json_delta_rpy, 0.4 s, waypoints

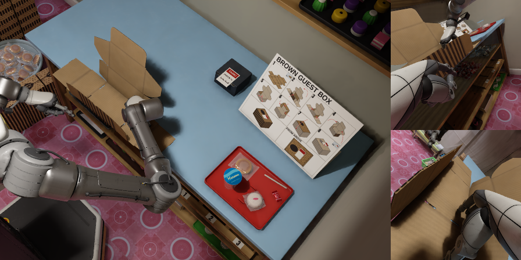R 573 -81 814, 18 2 -98, 4 100 3, 71, tips 9 -11 132, 16 106 136, 6 47 80, -11 43 71. L 343 145 806, 11 -33 -94, -78 56 -29, 0, tips 27 -85 102, 31 -119 131, 5 -44 70, -10 -41 64. Base. Camera 14 -765 2213, 42 29 -86, 67 -73 8

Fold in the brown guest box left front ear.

{"right": {"position": {"x": -0.4, "y": -1.9, "z": -5.7}, "rotation": {"roll": -0.4, "pitch": 0.3, "yaw": -0.2}, "grip": 0.54, "thumb": {"thumb_x": 0.9, "thumb_y": 4.8, "thumb_z": 1.3}, "index": {"index_x": 1.0, "index_y": -6.5, "index_z": 1.0}, "middle": {"middle_x": 0.1, "middle_y": 0.0, "middle_z": 0.5}, "ring": {"ring_x": 0.2, "ring_y": -0.1, "ring_z": 0.0}}, "left": {"position": {"x": 11.3, "y": 56.4, "z": -5.4}, "rotation": {"roll": 7.5, "pitch": -1.6, "yaw": 15.8}, "thumb": {"thumb_x": 0.5, "thumb_y": -0.6, "thumb_z": -0.7}, "index": {"index_x": 0.2, "index_y": 0.5, "index_z": 0.8}, "middle": {"middle_x": 0.1, "middle_y": 0.3, "middle_z": -0.8}, "ring": {"ring_x": 0.0, "ring_y": 0.0, "ring_z": -0.1}}}
